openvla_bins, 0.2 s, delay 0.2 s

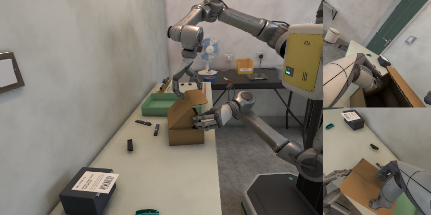R 128 -72 868, 48 81 33, -88 44 18, 67, tips 12 9 134, 25 93 135, 7 92 136, -11 93 131. L 142 51 808, -92 24 31, 20 -39 90, 0, tips 17 -41 135, 26 -57 136, 7 -58 135, -11 -58 130. Base. Camera 1257, -9 -92 -38

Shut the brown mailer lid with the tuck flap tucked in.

130 139 134 128 123 141 165 128 128 128 128 128 128 128 128 128 128 128 128 128 128 128 128 133 130 1 127 134 130 129 123 130 128 126 128 128 128 128 128 128 128
